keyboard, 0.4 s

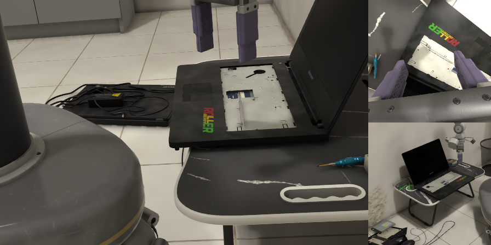R 44 230 720, 2 100 0, -66 1 75, 79. Camera 636, -4 44 90, 100 8 0

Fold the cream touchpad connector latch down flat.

> d3 f13 w42 i3 e12 l8 x69
